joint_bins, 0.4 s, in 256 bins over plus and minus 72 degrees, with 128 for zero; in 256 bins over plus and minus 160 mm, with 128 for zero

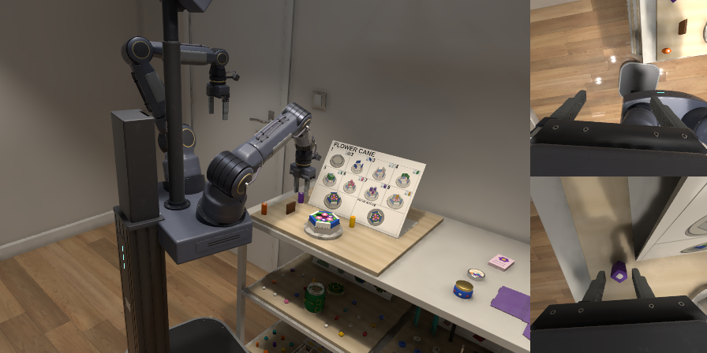R joints -22 76 6 57 -29 59 31, 570 61 70, 1 0 -100, 17 -99 0, 45. L joints 19 -19 21 112 -14 86 2, 270 269 400, 0 0 -100, 0 -100 0, 110. Torso joints 582. Base. Camera -514 -1208 776, 53 76 -36, 83 -56 4

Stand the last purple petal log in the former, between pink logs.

128 127 129 128 127 129 128 57 128 128 128 128 128 128 128 255 128 128 128 128
